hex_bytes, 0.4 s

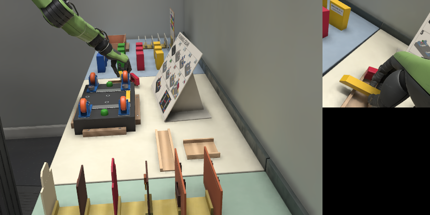R -204 510 1599, -2 99 14, 99 -1 17, 11, tips 15 34 124, 24 59 125, 6 60 125, -10 42 57. Base. Camera 566, -1 39 92, 100 3 0

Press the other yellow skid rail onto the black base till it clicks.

9E05345D68448007FFFFF800800800800800800800800800800800800800800800
